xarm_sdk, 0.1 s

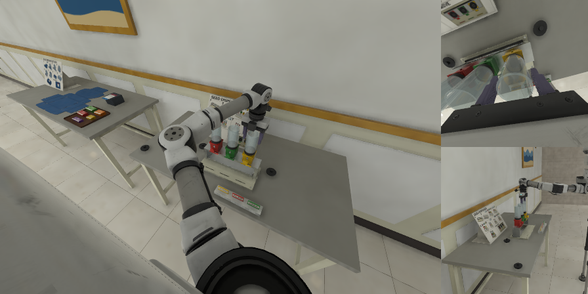R 795 152 261, 0 0 -100, -10 -99 0, 67. Base. Head 27 44. Camera 243 38 722, 64 33 -69, 46 -89 0
arm.set_servo_cartesian([794.9, 152.4, 260.7, -179.9, -0.1, -5.9])
arm.set_gripper_position(516)
base.move(0.0, 0.0, 0.0)
head.move(27.4, 43.6)

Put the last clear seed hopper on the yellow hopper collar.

arm.set_servo_cartesian([794.6, 152.2, 261.3, -179.8, -0.2, -5.8])
arm.set_gripper_position(530)
base.move(0.1, 0.3, 0.0)
